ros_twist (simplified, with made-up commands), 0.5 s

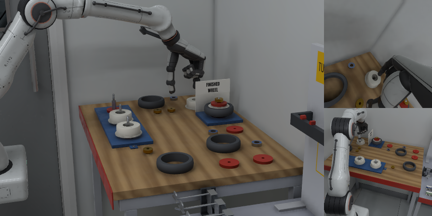R 772 197 91, -3 -2 -100, 92 38 -4, 59, tips 21 11 177, 21 121 178, 9 62 105, -14 57 94, -30 56 85. Base. Camera 219 -1579 590, 24 92 -30, 97 -26 -2

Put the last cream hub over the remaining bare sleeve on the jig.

twist: {linear: {x: 0.098, y: 0.036, z: -0.054}, angular: {x: 0.01, y: -0.02, z: 0.00}}
gripper: {position: 0.059}
thumb: {thumb_x: 0.000, thumb_y: 0.000, thumb_z: 0.000}
index: {index_x: 0.000, index_y: 0.000, index_z: 0.000}
middle: {middle_x: 0.000, middle_y: 0.000, middle_z: 0.000}
ring: {ring_x: 0.000, ring_y: 0.000, ring_z: 0.000}
little: {little_x: 0.000, little_y: 0.000, little_z: 0.000}
cmd_vel: {linear: {x: 0.000, y: 0.000}, angular: {z: 0.000}}
